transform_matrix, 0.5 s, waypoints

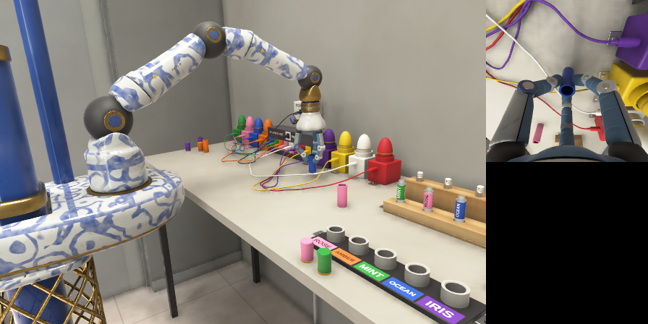R 646 -53 66, 0 0 -100, 86 -50 0, 19, tips 0 -16 147, 15 9 147, -16 9 148. Base. Camera -74 -894 360, 47 84 -26, 86 -50 -7
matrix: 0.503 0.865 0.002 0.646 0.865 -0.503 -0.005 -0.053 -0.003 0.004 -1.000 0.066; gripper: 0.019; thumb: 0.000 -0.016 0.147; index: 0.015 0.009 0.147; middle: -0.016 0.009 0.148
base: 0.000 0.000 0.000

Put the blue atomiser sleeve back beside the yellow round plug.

matrix: 0.502 0.865 0.003 0.646 0.865 -0.502 -0.005 -0.053 -0.003 0.006 -1.000 0.045; gripper: 0.004; thumb: 0.000 -0.007 0.143; index: -0.003 0.002 0.137; middle: 0.003 0.001 0.137
